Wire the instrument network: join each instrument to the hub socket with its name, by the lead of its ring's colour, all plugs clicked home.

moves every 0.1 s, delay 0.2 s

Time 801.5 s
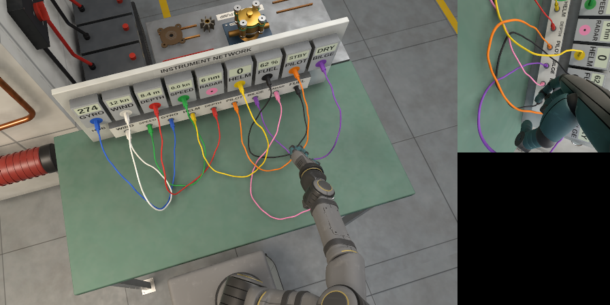C568 R555765355550570551428500570021t513516590i513563591m505536562e553692246

R502502501500500500500
hold
hold
hold
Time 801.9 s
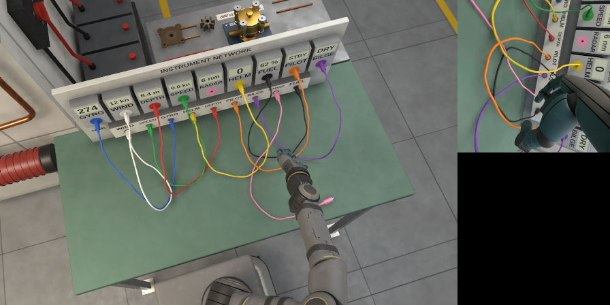C568 R548765353550570551428500570021t513516590i513563591m505536562e544692244

hold
hold
R503499497499502500500
R508497493497504501500
R516494485494508502500
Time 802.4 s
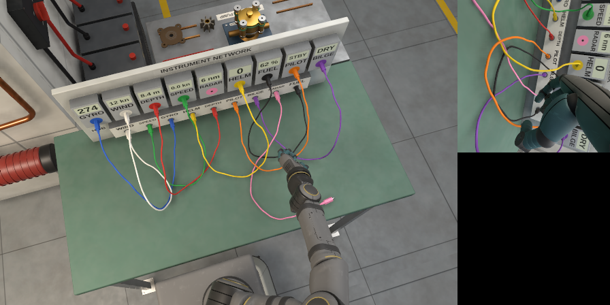C568 R548765353550570551428500570021t513516590i513563591m505536562e544692244

R525491477491512503500e447460512
R531490469489516503500e435459518
R533491463487518504500e432465523
R533493460486520504500
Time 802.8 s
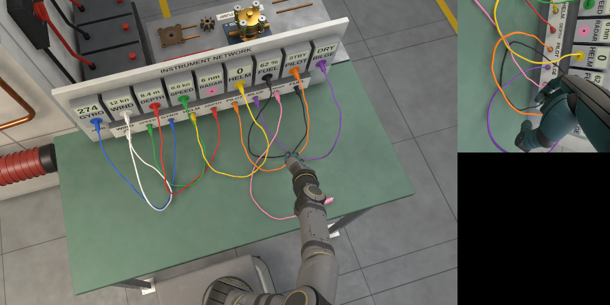C568 R554762347553574542435503576021t513516590i513563591m505536562e534683245

R532495459486521504500
R530499457486521503500
R527505457487521503500
R523519459489519501500
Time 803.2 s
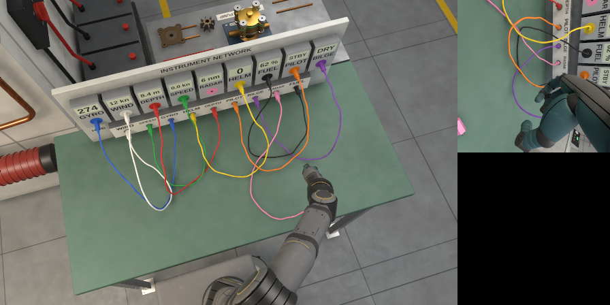C568 R565760333556581517453514587021t513516590i513563591m505536562e514674253

R519533466493515499500
R512544486501505496500
R506549505508496494500
R504545516512491493500
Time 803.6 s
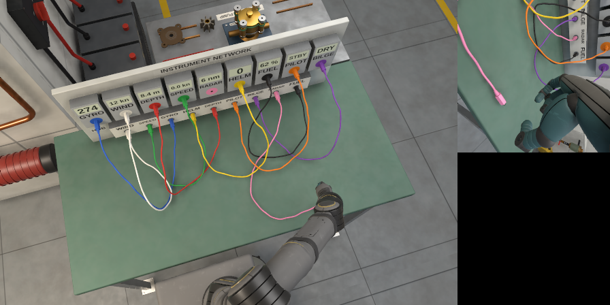C568 R573767319556583497472523593021t513516590i513563591m505536562e511673254

R503538517512490493500
R502527513510492495500e554545467
R501520508507494497500e533533479
Re516518490
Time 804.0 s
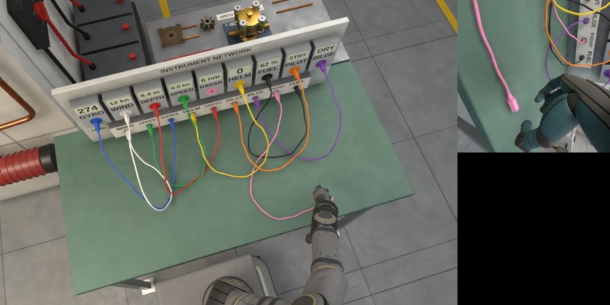C568 R575781324562578511465515592021t513516590i513563591m505536562e535684243

hold
hold
hold
R502505502t500502500i500497500
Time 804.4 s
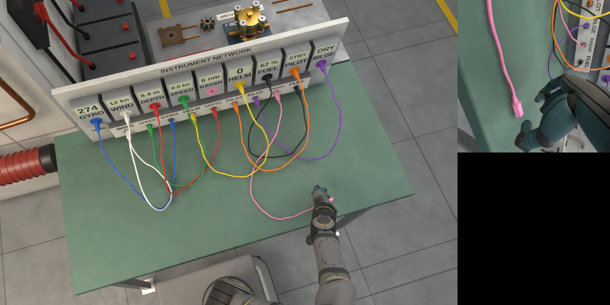C568 R575785325562576517461511592021t513516590i513563591m505536562e544693237

R504509503499499500500t501505500i501495500
R505514504
R504516503i501495500
R502516502500499500500i500495500
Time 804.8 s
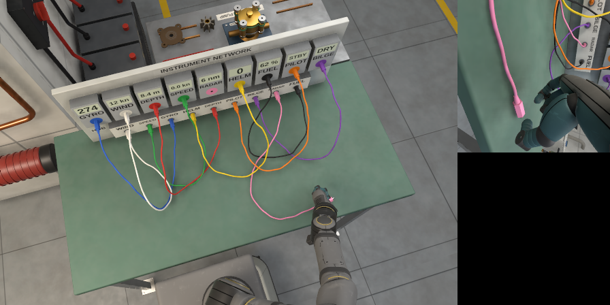C568 R576786326562576517461511591017t514518590i514560591m505536562e545694238

R501514501t500502500i500495500
R500511501t500502500i500495500
R500508501t500503500i500495500
R500506500t500503500i500495500
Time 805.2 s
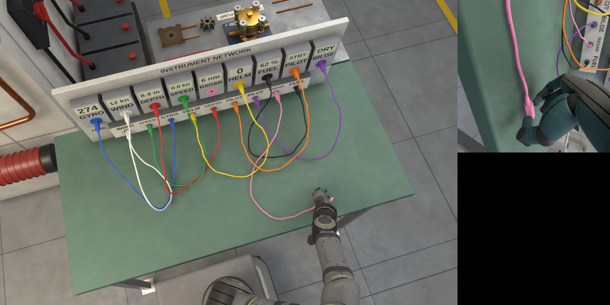C568 R577791326562576518460511591011t514522590i515554591m505536562e548698238

Rt500504500i500495500
hold
Rt500504500
Rt501504498i501496498
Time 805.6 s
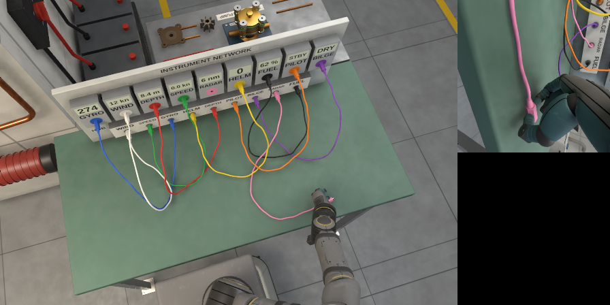C568 R577792327562576518460511591006t514525590i515550591m505536562e549699238

Rt502513493i503487492m500500498
R500502499499499500500t503521486i505480485m500500497
R499498499498498500500t503523485i505478484
R497490500497496501500t503524484i505478484m500500497
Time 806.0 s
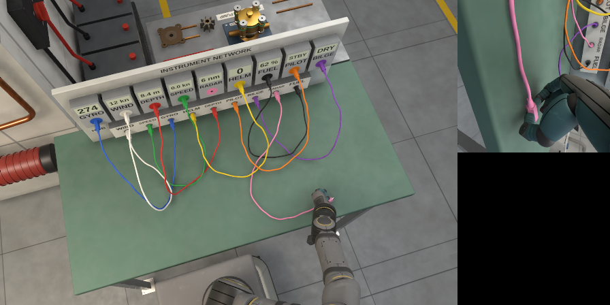C568 R577792327562576518460511591003t515527590i515549590m505536561e549699238

R492480502496492502500t503523485i505479485m500500497
R483469505494488503500t502520488i504482488
R473461510492485504500t502516490i503485490m500500497
R463456514492483505500t501511493i502489493
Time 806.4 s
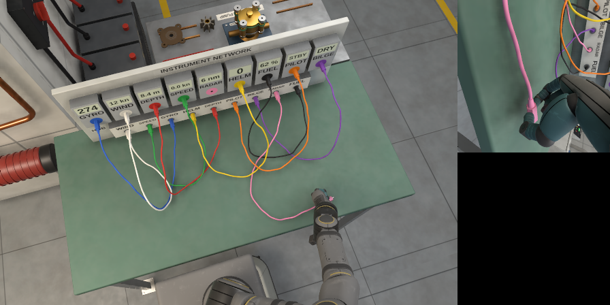C568 R575788327560578519454514588003t515527591i516548592m505536557e546695240

R456456519492482506500t501509495i502491495m500500498e449464525
R452458521493482505500m500500498
R450461524494481505500t501510494i500490494m500500498
R448464525494481505500t501512493i501488492m500501498
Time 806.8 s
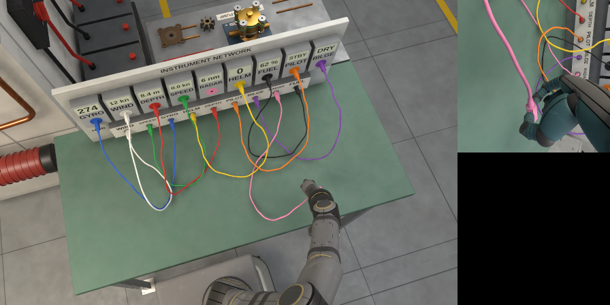C568 R563774331551583523437518576003t515527591i517548592m505536555e531681247

R447467526495480505500t502515492i502486491
R446469527496480504500t502517490i503485490m500501499
R446471528497479503500t502519489i504483489
R446474529498479503500
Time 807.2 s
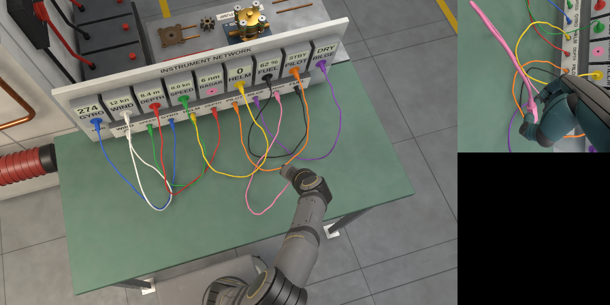C568 R545761340541587528421519559004t515527591i515548591m505537553e519675253

R446476530499479503500
R445478531500479502500t502515492i503486492
R445480532501479501500t501510495i502490495m500501499
R445483534501479500500t501509496i502492496
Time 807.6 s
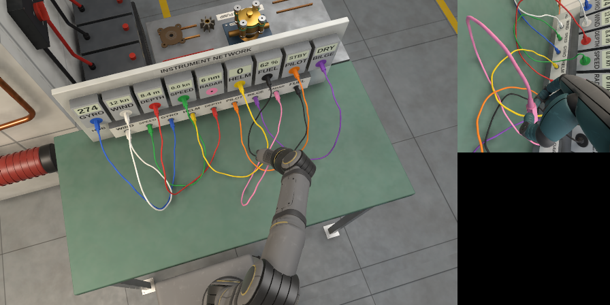C568 R527752350531589534409518538004t515527591i515548592m505538552e516675257

R446486535502479499500t501510495i502491495
R447489537503479497500m500500501
R448493538504479496500t502511495i501490494
R451497539505478495500t502512494i501489493
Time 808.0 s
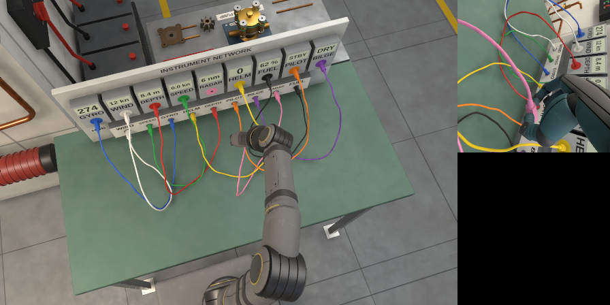C568 R508746361522588542403518515004t514527591i517548592m505539551e520677264

R455502541506478494500t502513494i500488493
R462507540506479493500
R471511538506481492500
R481513531505484492500
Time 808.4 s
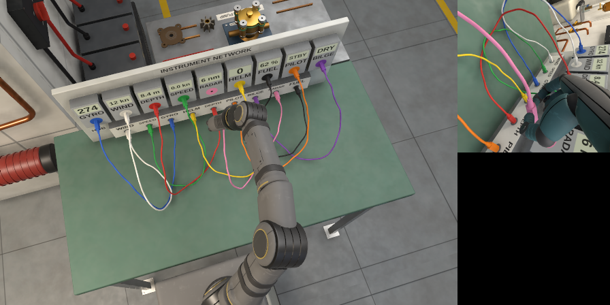C568 R492745375516584551403524491004t514527591i516548592m505538553e522683278

R490512522505488493500t502512494i501489493
R496510513503493495500
Rt502509495i501491494
R500503503501499499500t501506497i501494497
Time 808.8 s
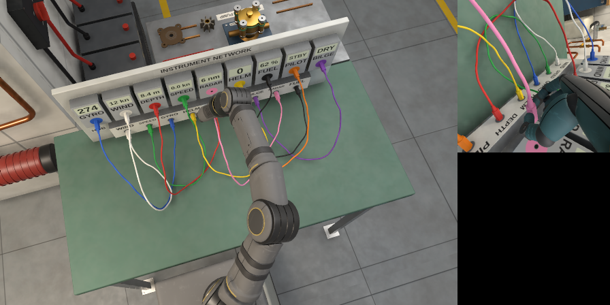C568 R485748385513580558409533475004t515527591i515548592m505538553e520691291

Rt501505497i501495497
Rt501506497
Rt501507497i501494497
R501500500t500508497
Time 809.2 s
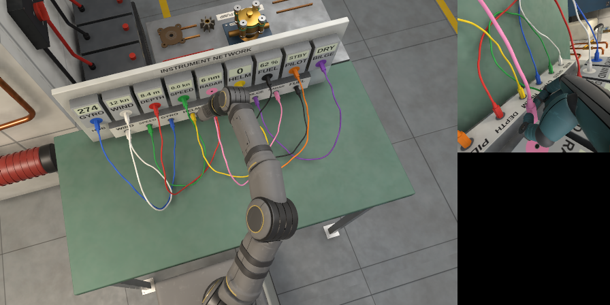C568 R485749386513579559410534474004t515526591i515547592m505538553e520692292

R502499505501498501500i501493496
R504498510502496501500
R504498515503494501500t501508496
R504498517503493501500
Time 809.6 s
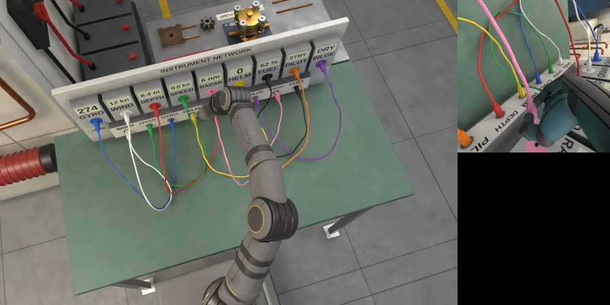C568 R486749387512579560410534474004t515526591i515548592m505538553e520692292

R502498517503493501500
R501499514502494501500
R500500509
hold
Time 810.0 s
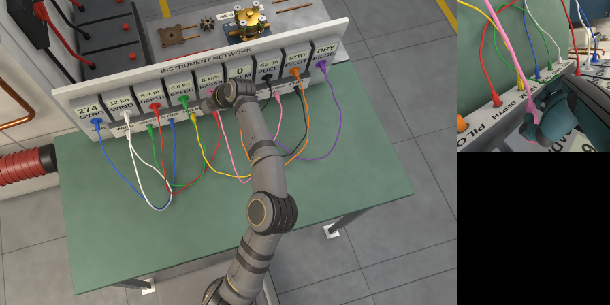C568 R487748393507577563412534468004t515526591i515548592m505538553e521697296

hold
hold
R500501501
R499501503
R499501505
